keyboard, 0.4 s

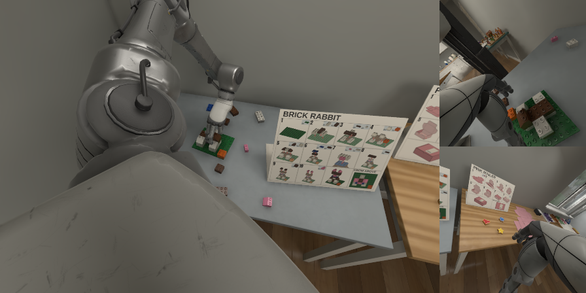R 656 411 -78, 0 100 0, 83 0 56, 104, tips 9 -10 133, 25 112 135, 7 113 135, -11 113 131. L -19 665 544, 0 100 0, 41 0 91, 104, tips 9 10 133, 25 -112 134, 6 -112 135, -11 -43 71. Base. Head 55 55. Camera 766, 0 82 57, 100 0 0

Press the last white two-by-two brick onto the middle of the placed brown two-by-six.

L> a10 f1 s1 e1 x16 thumb 2 -11 1 index 0 11 1 middle 0 9 0
